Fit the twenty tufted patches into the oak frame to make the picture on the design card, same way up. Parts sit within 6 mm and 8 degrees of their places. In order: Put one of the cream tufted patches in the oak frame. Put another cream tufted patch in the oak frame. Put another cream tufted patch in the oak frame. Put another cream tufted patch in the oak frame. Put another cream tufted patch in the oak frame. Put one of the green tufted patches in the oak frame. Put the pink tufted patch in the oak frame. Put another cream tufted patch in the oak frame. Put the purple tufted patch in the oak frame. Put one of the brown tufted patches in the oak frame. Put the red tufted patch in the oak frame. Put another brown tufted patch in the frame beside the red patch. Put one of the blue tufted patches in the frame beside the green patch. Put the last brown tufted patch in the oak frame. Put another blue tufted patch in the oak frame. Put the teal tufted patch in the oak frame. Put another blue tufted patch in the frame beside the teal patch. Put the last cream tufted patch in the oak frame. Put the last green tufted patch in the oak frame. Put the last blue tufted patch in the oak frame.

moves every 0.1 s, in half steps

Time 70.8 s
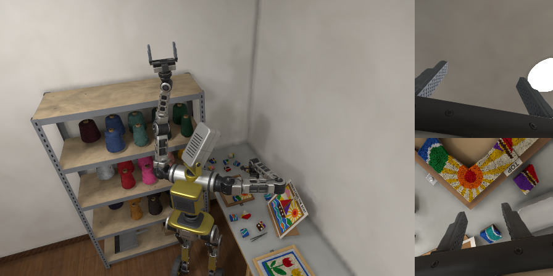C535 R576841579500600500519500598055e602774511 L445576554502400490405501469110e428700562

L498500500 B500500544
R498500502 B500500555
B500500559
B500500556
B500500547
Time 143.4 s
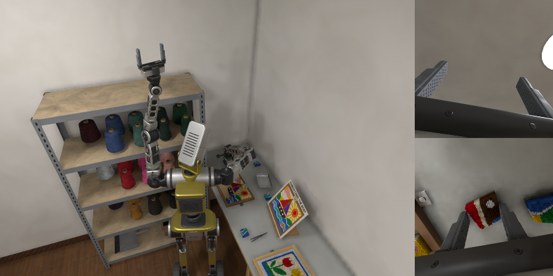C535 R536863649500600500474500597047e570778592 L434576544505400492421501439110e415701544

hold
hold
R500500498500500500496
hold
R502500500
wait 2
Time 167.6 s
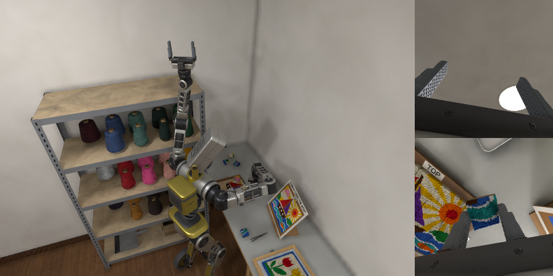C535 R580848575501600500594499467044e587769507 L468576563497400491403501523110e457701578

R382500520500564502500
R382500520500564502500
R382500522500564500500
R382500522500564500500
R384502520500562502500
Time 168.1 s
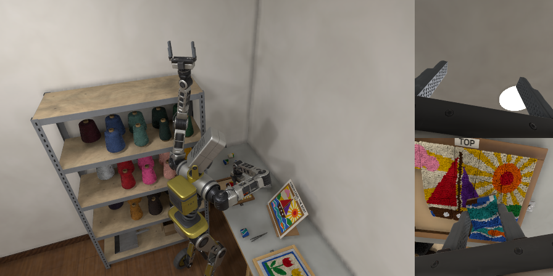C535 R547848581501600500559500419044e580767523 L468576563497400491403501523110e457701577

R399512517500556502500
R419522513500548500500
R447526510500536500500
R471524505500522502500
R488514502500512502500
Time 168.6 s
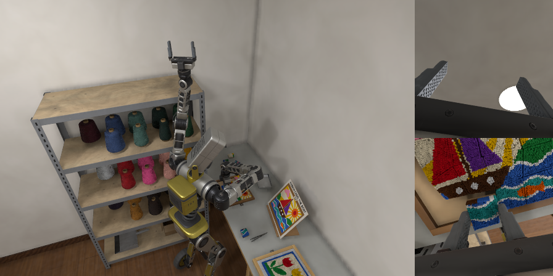C535 R528853584500600500523500403044e572770534 L468576563497400491403501523110e457701577

R496504501500504500500
R500500500
hold
hold
hold
R500512500e496500503
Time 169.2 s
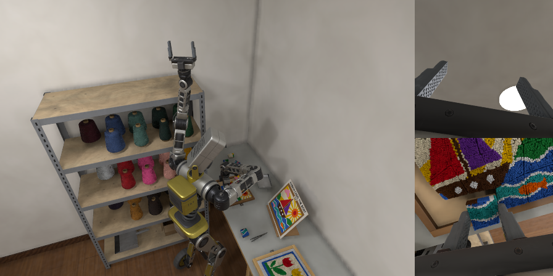C535 R527854584500600500521500402044e572771535 L468576563497400491403501523110e457701577

R502524500502502500500
R504522499
R506516497500500498500
R504514497491500496500
R500514500483500497500
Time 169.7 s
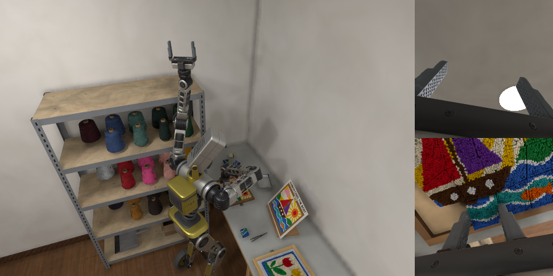C535 R528859584502600498521498402044e570773536 L468576562497400491403501523110e457701577

R500510502485500497500
R500506500491500498500
hold
hold
hold
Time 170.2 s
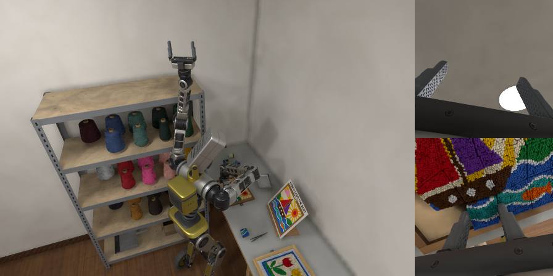C535 R528861584503599490520490403044e567775539 L468576562497400491403501523110e457701577

R500500502500500500514
R500500502500500500510
hold
hold
hold
hold
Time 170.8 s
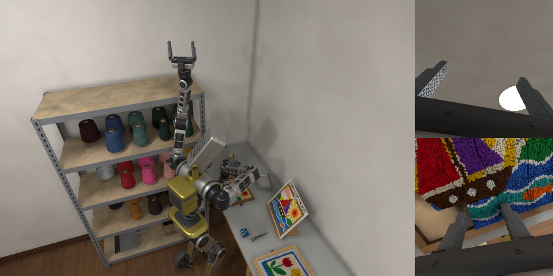C535 R528861584503599490520490403054e567775539 L468576563497400491403501523110e457701577

R500482502511500502500
R501462504519496505516
R505458495515482503500
R512464479506464501500
R525466459502442498500
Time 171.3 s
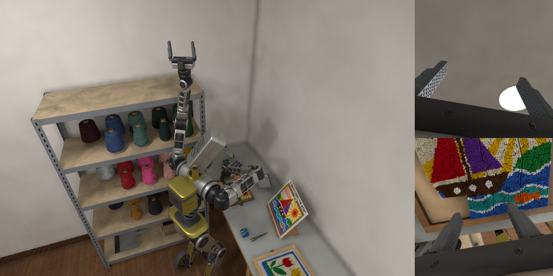C535 R530852581502600501540500408070e573768533 L468576563497400491403501523110e457701577

R538468440501424496500
R544480429503418495500
R545494425503418495500e541474425
R543500423504418497500e538478420
R543500423504418497500e536484410
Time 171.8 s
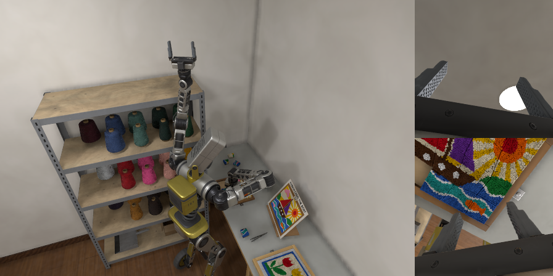C535 R542848561503600507593500463070e584761513 L468576563497400491403501523110e457701578

R540500421504416499500e529486403
R538500420504416499500e523488396
R536500420506418499500e520510380
R534500420504418501500e513532363
R534502418502416502500e499532362
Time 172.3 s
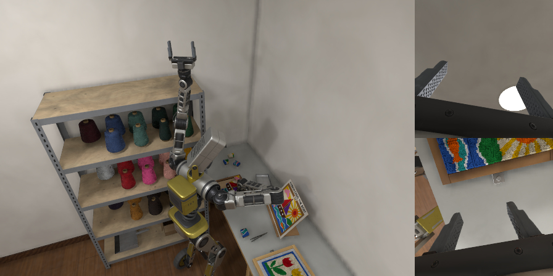C535 R552848539495599511591500541070e590762481 L468576563497400491403501523110e457700578

R533502417505416503500e482518369
R527500416503418504500e473516377
R523500416503418504500e460536383
R521508415503418504500e451550389
R516516412501418504500e448540408
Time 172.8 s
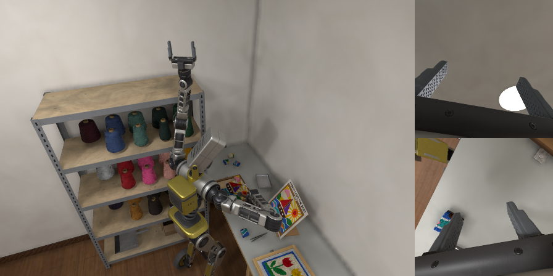C535 R559849515483598507536500593070e581771446 L468576563497400491403501523110e457701578

R508522411501416504500e450526428
R500528414499416504500
R490532425499424504500
R481532441499436504500
R483526463498454502500
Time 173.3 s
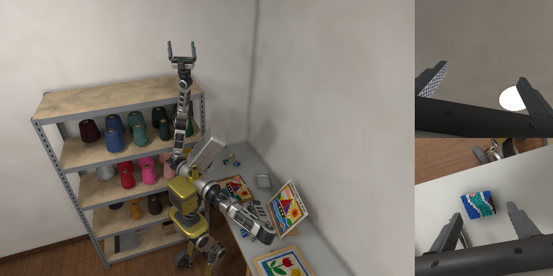C535 R556857495479598493468500595070e570776432 L468576562497400491403501523110e457701577

R488520482498470500500
R493512493498484500500
R498504498
hold
hold
R502512500500500500496
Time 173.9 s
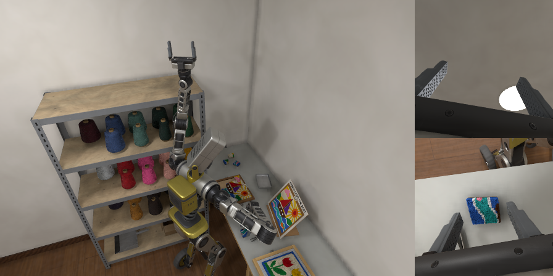C535 R555859493480597490458500591070e571776433 L468576563497400491403501523110e457701577

R502524500
R502524500
R500514500502502502500
R500506500
R500502500500500500500
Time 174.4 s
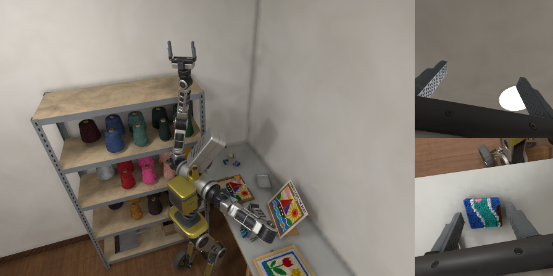C535 R556864493479597491459499591066e572777434 L468576563497400491403501523110e457701577

hold
R500500500500500500482
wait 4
R500500500500500500496
hold
hold
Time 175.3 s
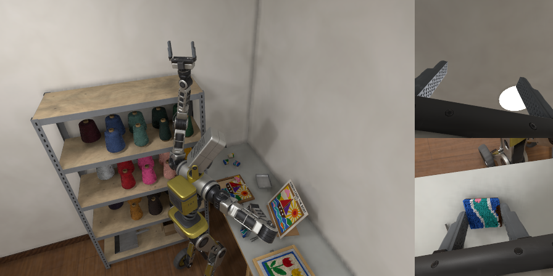C535 R555864493479597491459499591051e572777434 L468576563497400491403501523110e457701577

R500470500
R502444502498502500500
R509442515498510500500
R514452534500522500500
R517462568500536500500
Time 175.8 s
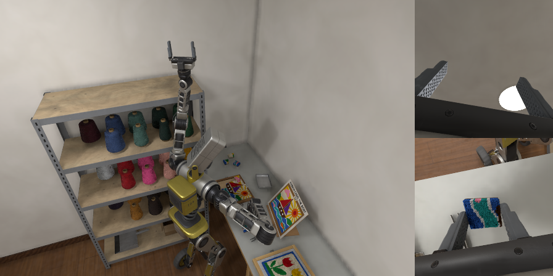C535 R557852497479597493467500594051e570775432 L468576562497400491403501523110e457701577

R512470599500546500500
R495482617500550500500
R480494620500552500500
R469500618502552500500
R463500617502550500500
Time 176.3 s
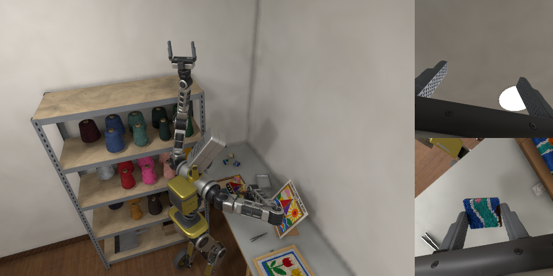C535 R555848527478597502513501599051e587773460 L468576563497400491403501523110e457701577

R458500616502550500500
R454500616502552500500
R452502615502552500500
R450502613502552500500
R449500609502552500500
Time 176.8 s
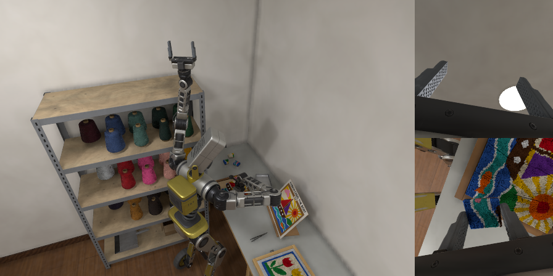C535 R542848559482598512558501581051e591776494 L468576563497400491403501523110e457701577

R447500610502550500500e473508615
R447500610502550500500e462506613
R448502605502550500500
R454516592502546500500
R463528574502538498500
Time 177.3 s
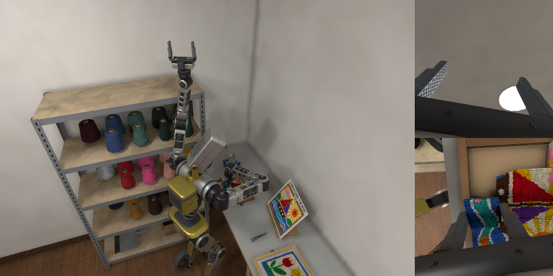C535 R528849588489598519589501546051e580780524 L468576563497400491403501523110e457701577

R477530549502528498500
R489526527502518500500
R498516511
R500506502500502500500
hold
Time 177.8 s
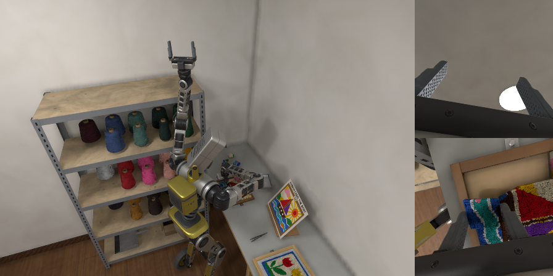C535 R524854595493597521595500532051e574784530 L468576562497400491403501523110e457701577

hold
R502512500502502500500
R502524500502502498500
R504524499
R504516497502500498500
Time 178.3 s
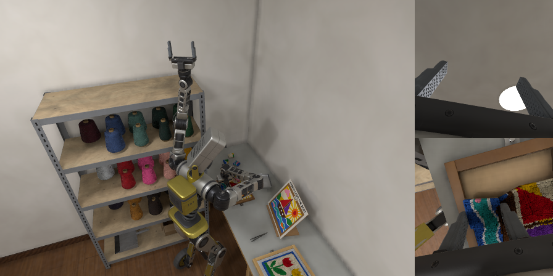C535 R525859595494597522595499531051e574786531 L468576563497400491403501523110e457701577

R501514496504500487500
R499512496508500476500
R498506498508500478500
R498502500504500487500
R500502500
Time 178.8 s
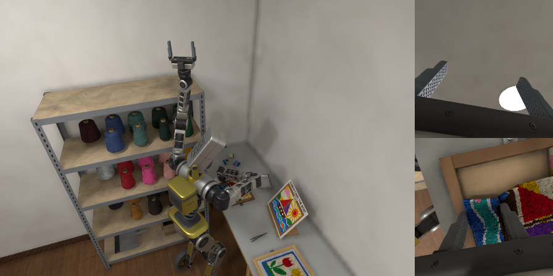C535 R524861594508596526594483531051e571785534 L468576563497400491403501523110e457701577

hold
hold
hold
R500500500500500500514
R500500500502500500510
hold
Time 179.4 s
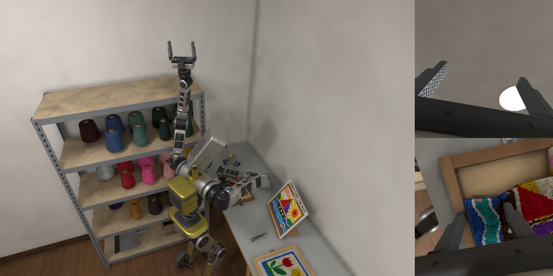C535 R524861594509596527594483531061e571785534 L468576562497400491403501523110e457701577

hold
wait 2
R495482497493500518500
R491462496486504533500
R499462494490518522500
R508472486493532507500
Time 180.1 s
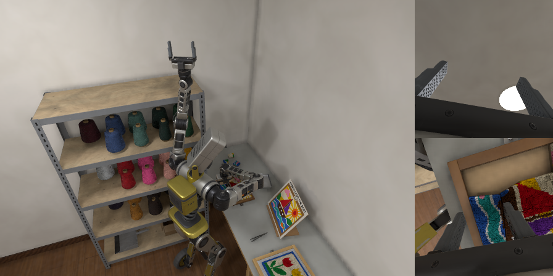C535 R524855593495598521597499526061e574784531 L468576562497400491403501523110e457701577

R526468456492548499500e522474478
R549462424490558500500e538466452
R559474404490554500500
R564492397490546500500
R564502395492540501500
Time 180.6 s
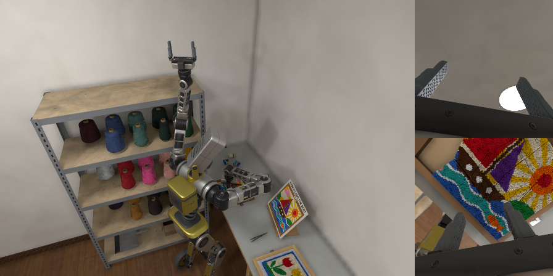C535 R536848573503599513598500479061e584778515 L468576562497400491403501523110e457701577

R563502393494536501500
R563502391494532501500
R563500393494530503500e520488376
R562502395494528503500e508486370
R562500395494526501500e493490365
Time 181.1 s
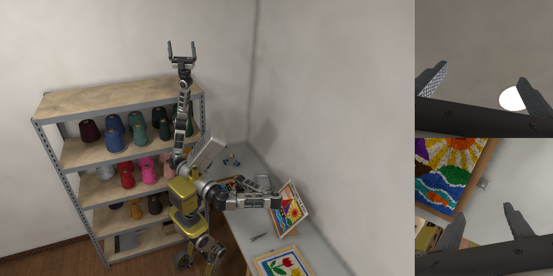C535 R554848544504600508586501450061e591776481 L468576563497400491403501523110e457701577

R561496393494524501500e478492360
R562492395494524503500e463490358
R562490395494524503500e446492364
R562488395496522503500
R562488397496520503500
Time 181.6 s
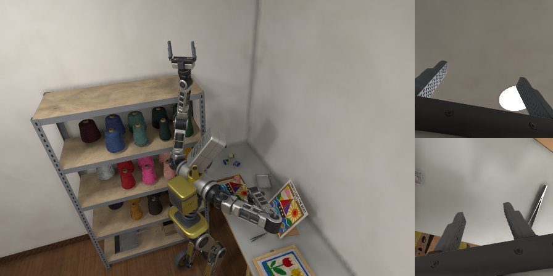C535 R571846514502600504573501431061e579774442 L468576563497400491403501523110e457701577

R562488397496520501500
R562486397496522501500
R560488397496520503500
R554490409496516503500
R545490425498514500500e451510468
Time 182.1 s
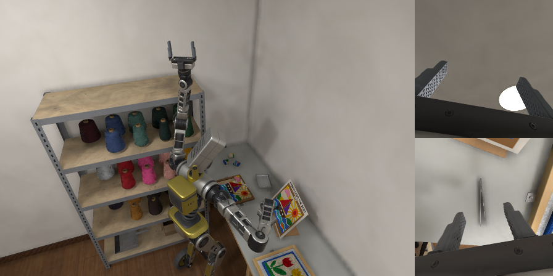C535 R587842486500600501559501419061e557775421 L468576562497400491403501523110e457701577

R533492445498510500500
R522496465498506500500
R511498484498504500500
hold
hold
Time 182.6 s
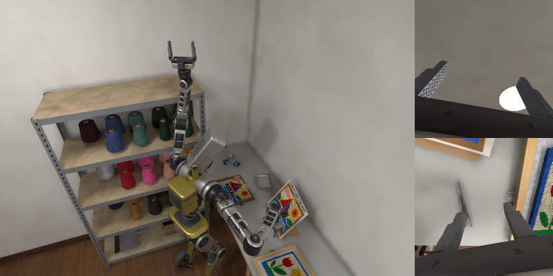C535 R592841478500600500554500416061e552776418 L468576563497400491403501523110e457701577

hold
B500500502
B500500507
B500500515
B500500523
B500500530
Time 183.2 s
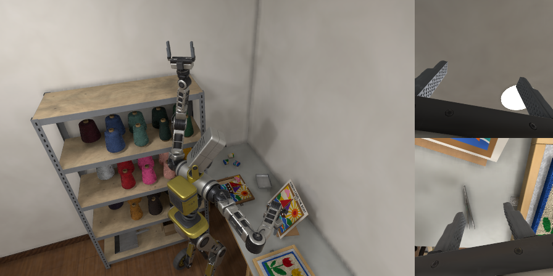C535 R594841483500600500557500418061e556776422 L466576562497400491402501519110e454701576

B500500537
R500500502 B500500544
B500500550
B500500556
B500500562
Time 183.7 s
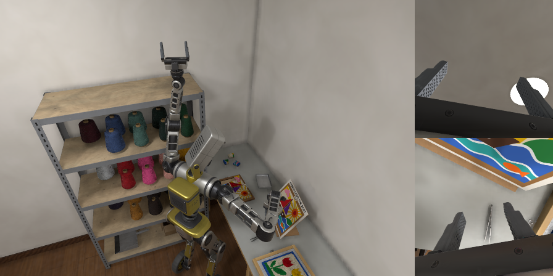C535 R598841506500600500571500430061e572776439 L458576561499400490400501501110e444701572

B500500567
L498500500 B500500570
B500500574
B500500577
R500500502 B500500579
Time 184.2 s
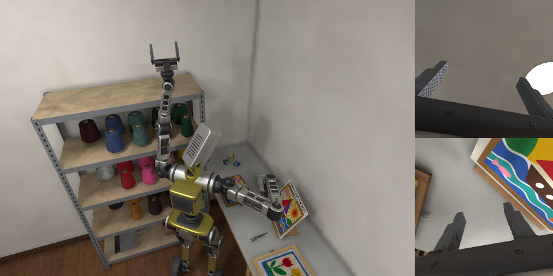C535 R596841541500600500588500452061e590776470 L447576556501400490404501473110e430701563

B500500580
B500500581
B500500581
B500500580
B500500579
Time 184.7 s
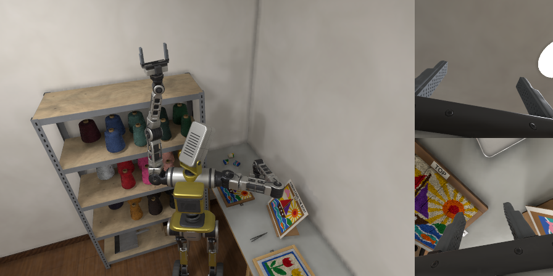C535 R583841579500600500598500481061e599776509 L436576546504400491417501445110e418701548

B500500577
B500500573
R500500498 B500500569
B500500565
B500500560
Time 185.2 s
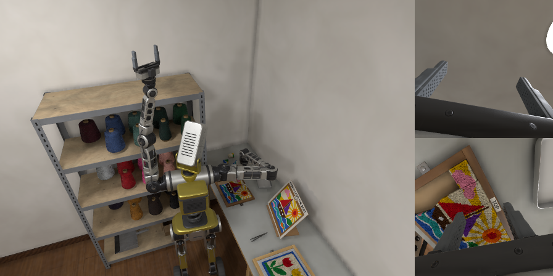C535 R561841607500600500600500509061e596776545 L429576536507400493435501424110e411701532

B500500555
B500500549
B500500542
B500500535
R502500500 B500500528
